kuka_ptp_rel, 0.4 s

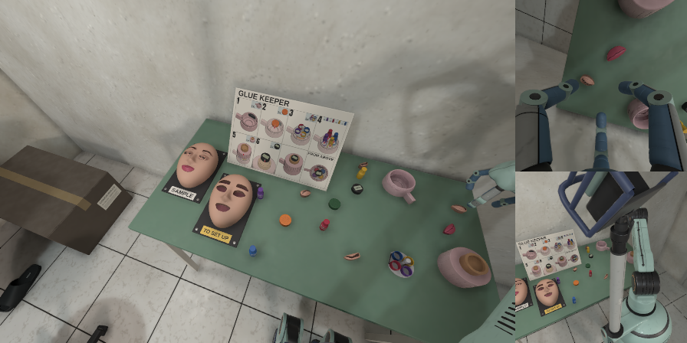R joints 28 48 60 4 65 -111, 551 -305 125, -1 1 -100, 15 99 1, 65, tips 0 -45 147, 33 19 147, -33 19 147. Torso joints 268. Base. Camera 42 233 707, 55 18 -82, 31 -95 0

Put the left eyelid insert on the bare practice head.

PTP_REL {A1 0.43, A2 11.53, A3 -15.35, A4 -0.51, A5 3.95, A6 1.50}
GRIP(41.1)
SET_thumb({thumb_x 0.0, thumb_y 4.6, thumb_z -0.9})
SET_index({index_x -3.8, index_y -2.2, index_z -1.1})
SET_middle({middle_x 3.7, middle_y -3.1, middle_z -1.1})
